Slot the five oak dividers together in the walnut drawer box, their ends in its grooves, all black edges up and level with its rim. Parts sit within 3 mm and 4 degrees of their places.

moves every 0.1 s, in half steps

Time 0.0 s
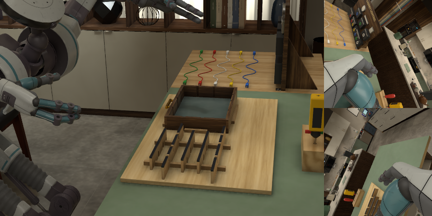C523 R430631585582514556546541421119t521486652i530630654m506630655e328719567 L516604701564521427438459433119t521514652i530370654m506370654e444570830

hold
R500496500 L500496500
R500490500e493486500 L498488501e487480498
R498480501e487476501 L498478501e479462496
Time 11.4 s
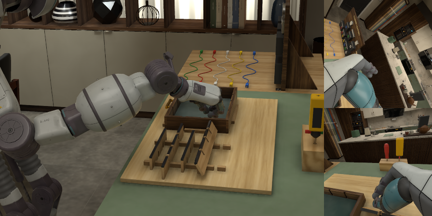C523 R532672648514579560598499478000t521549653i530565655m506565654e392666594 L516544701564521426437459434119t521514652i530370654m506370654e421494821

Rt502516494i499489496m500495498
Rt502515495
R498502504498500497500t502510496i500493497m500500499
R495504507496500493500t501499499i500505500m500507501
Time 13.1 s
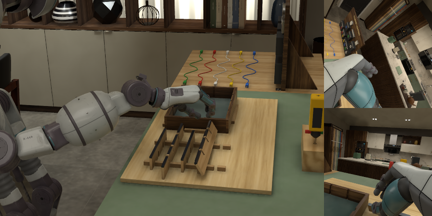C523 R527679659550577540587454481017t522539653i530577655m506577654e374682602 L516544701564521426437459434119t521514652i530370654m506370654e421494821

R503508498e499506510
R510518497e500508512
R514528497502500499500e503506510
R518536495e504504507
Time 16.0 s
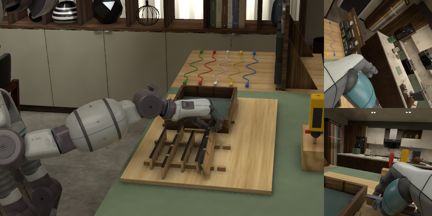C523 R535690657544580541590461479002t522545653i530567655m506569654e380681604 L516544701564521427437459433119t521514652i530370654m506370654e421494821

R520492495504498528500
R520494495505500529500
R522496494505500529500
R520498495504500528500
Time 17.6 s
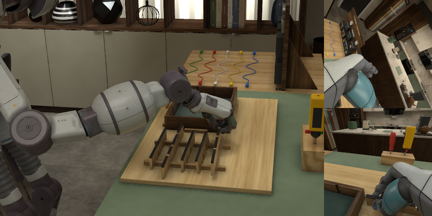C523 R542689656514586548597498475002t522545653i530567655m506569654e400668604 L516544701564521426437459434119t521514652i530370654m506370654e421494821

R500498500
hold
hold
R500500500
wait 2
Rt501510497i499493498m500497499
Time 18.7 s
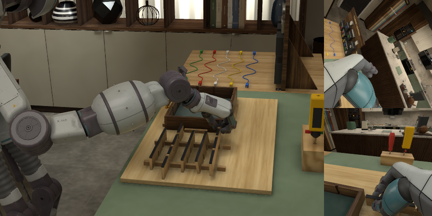C523 R542689656514586549597498474006t522543653i530569655m506571654e400669604 L516544701564521426437459433119t521514652i530370654m506370654e421494821

Rt500499500i500501500m500502500
Rt500495500i500505500m500505500
Rt500494500i500508499m500505500
Rt500496500
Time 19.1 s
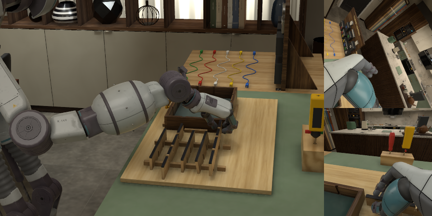C523 R542689656514586549597498474016t522538653i530575654m506575654e400669604 L516544701564521426437459433119t521514652i530370654m506370654e421494821

Rt500500501
R499500498
R499500494500496500500i499500500m499501500
R497500483500492500500
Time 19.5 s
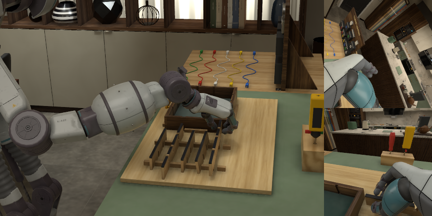C523 R542689655513586549597498476017t522539654i530577654m506577654e400668604 L516544701564521426437459434119t521514652i530370654m506370654e421494821

R496498470500490500500
R493498456504492500500
R490500446509496499500
R488502438511498498500e475500477
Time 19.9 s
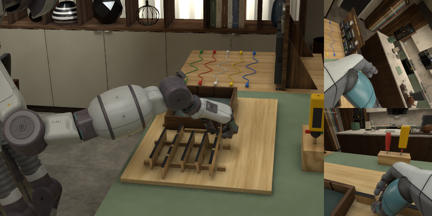C523 R540689645511584553598499481017t522539654i529577654m505577654e397666599 L516544701564521426437459434119t521514652i530370654m506370654e421494821

R488500438511500498500e475502480
R488500438511500498500e476500479
R489502440511500498500
R490504441508500498500
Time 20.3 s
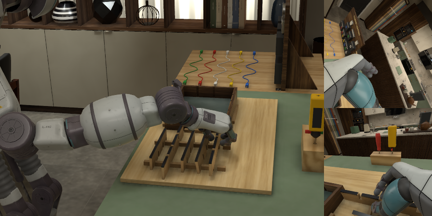C523 R537689632512580559598499481017t522539654i529577654m505577654e392666594 L516544701564521426437459434119t521514652i530370654m506370654e421494821

R491502448506500499500
R492502458
R493502472
R497502486
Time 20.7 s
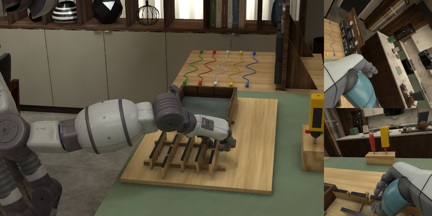C523 R536689624513578561598499481017t522539654i529577654m505577654e390665591 L516544701564521426437459434119t521514652i530370654m506370654e421494821

hold
hold
hold
Rt500505499i500498500m500497500
Rt500507499i500497500m500495500
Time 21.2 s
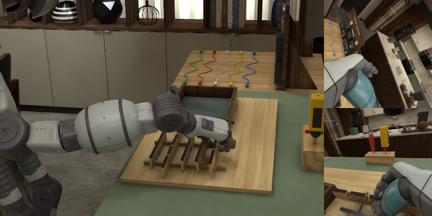C523 R536690624513579561598499481014t522541653i529576654m505576654e389665591 L516544701564521426437459434119t521514652i530370654m506370654e421494821

Ri500496500
Ri500496500m500495500
Rt499503500i500496500m500495500
Rt499500500i500496500m500495500
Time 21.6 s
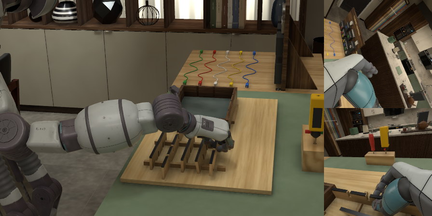C523 R536690624513579561598499481005t522545653i529572654m505570655e389664591 L516544701564521426437459434119t521514652i530370654m506370654e421494821

Rt500498500i500496500m501501499
Rt500504499i500499500m501498499
Rt501512496i500496498m501496498
Rt502519494i500492497m500494498
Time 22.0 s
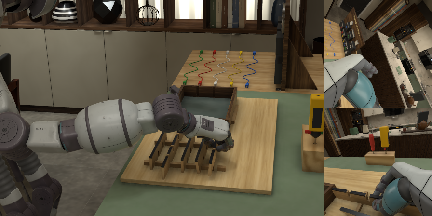C523 R536690624513579561598499481003t522546653i529571654m506569654e389664591 L516544701564521426437459433119t521514652i530370654m506370654e421494821

Rt502518494i500490496m500493497
hold
R500494500
R500486500t501516494
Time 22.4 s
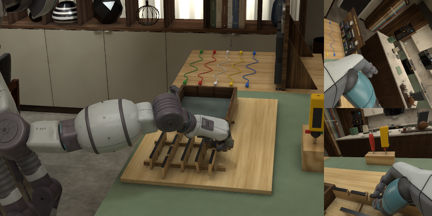C523 R536689624513579561598499481002t522547653i530570654m506569654e389664591 L516544701564521426437459433119t521514652i530370654m506370654e421494821

R500468500
R500446500
R497432511e507486492
R494434529
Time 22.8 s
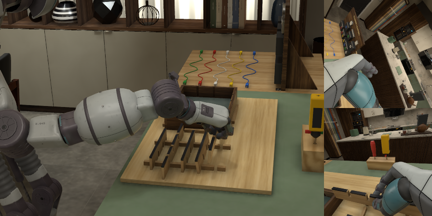C523 R535678626513579561598499481002t522547652i530570654m506569654e390662589 L516544701564521426437459434119t521514652i530370654m506370654e421494821

R491446556
R488460576
R483480595
R481490603e504524528
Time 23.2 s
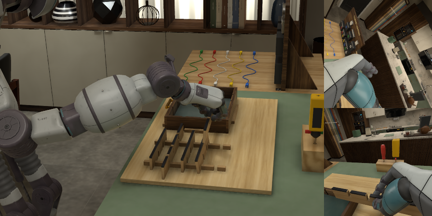C523 R532671643513579560598499481002t522547652i530570654m506569654e392662590 L516544701564521426437459433119t521514652i530370654m506370654e421494821

R482490605502502499500
R482492605
R482498605
R482498605e517526541
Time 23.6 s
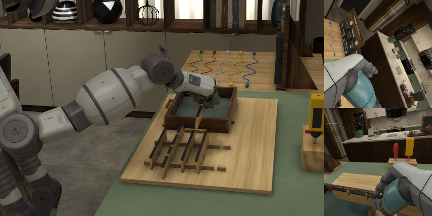C523 R528669665514578560598499479002t522547652i530570654m506569654e393667597 L516544701564521426437459433119t521514652i530370654m506370654e421494821

R482500605e517528546
R482504605e516528548
R482506605
R480508606
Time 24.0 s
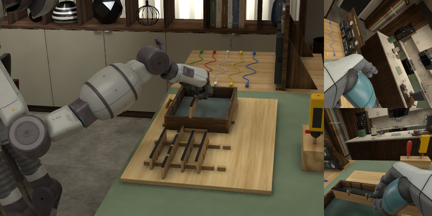C523 R525671688514578561598499479002t522547652i530570654m506569654e397673607 L516544701564521427438459433119t521514652i530370654m506370654e421494821

R481508603500502500500
R482512600e514528561
R484516590e510528559
R488520571
